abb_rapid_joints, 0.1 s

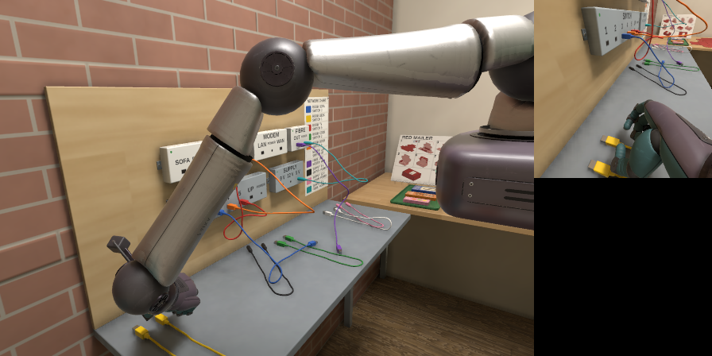R joints -38 92 9 52 107 -63 9, 613 269 869, 59 3 -81, 5 -100 0, 14, tips 17 27 106, 17 67 108, 6 43 74, -10 40 66, -21 39 59. Torso joints 908. Base. Camera 80 568 1278, 61 -76 -24, -79 -62 -4
MoveAbsJ [-37.6,92.1,9.2,52.1,107.2,-63.2,9.1], vmax, fine, tool0;
g_MoveTo 13.5;
Set_thumb [17.2,26.7,106.2];
Set_index [17.2,67.1,107.7];
Set_middle [6.1,43.3,73.9];
Set_ring [-9.8,40.2,65.9];
Set_little [-21.1,39.2,59.5];
Set_torso [907.6];
Set_base [0.0,0.0,0.0];

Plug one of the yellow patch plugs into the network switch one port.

MoveAbsJ [-37.6,93.2,9.2,51.1,107.0,-62.9,9.1], vmax, fine, tool0;
g_MoveTo 14.0;
Set_thumb [17.1,26.0,106.8];
Set_index [17.0,66.9,107.5];
Set_middle [6.0,43.4,73.8];
Set_ring [-9.8,40.3,66.1];
Set_little [-20.8,39.2,59.5];
Set_base [0.1,0.0,0.0];
